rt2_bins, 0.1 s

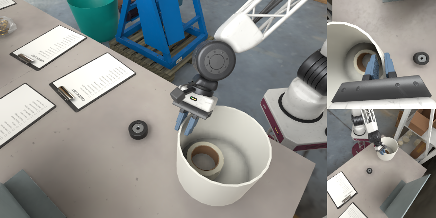R 698 338 211, 39 48 -79, 79 -62 1, 18. Camera 786 680 722, -6 -63 -78, -99 10 -1

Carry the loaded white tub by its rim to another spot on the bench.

0 132 127 128 128 128 128 255
